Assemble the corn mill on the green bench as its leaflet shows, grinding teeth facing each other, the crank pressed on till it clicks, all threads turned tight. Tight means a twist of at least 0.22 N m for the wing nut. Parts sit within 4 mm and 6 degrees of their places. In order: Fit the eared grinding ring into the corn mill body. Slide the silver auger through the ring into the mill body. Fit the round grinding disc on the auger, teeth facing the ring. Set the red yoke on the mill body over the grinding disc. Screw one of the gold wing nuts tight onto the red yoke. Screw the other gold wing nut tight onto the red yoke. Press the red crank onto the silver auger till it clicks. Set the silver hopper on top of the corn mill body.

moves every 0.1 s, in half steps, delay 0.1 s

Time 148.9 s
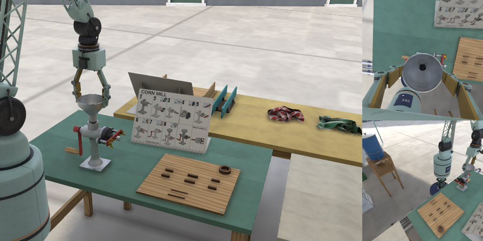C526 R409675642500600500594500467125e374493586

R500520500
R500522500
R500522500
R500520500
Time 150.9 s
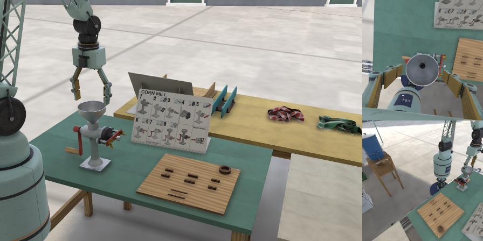C526 R410670642500600500594500467138e373492584

R520420533
R518432532
R514452525
R511472515
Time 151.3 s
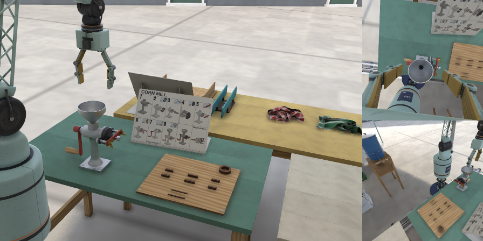C526 R413654649500600500594500467138e367490575

R505488509
hold
hold
hold
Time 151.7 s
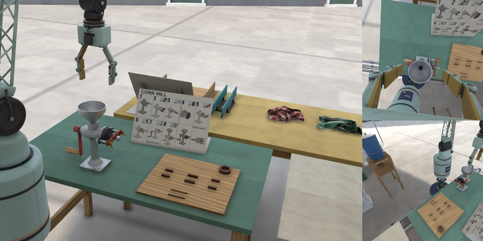C526 R414651650500600500594500467138e367489575

hold
hold
hold
hold
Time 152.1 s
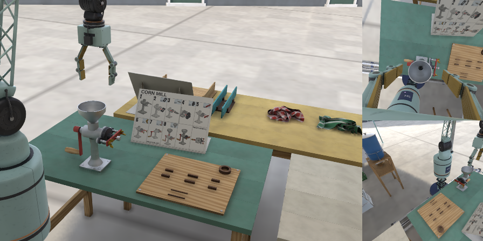C526 R414651650500600500594500467138e367489575

hold
hold
hold
hold
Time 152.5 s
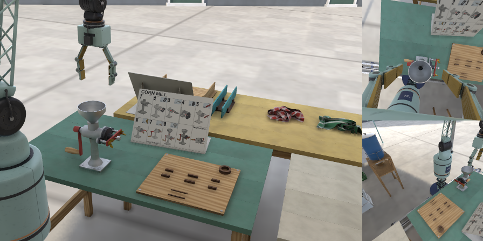C526 R414651650500600500594500467138e367489575

done
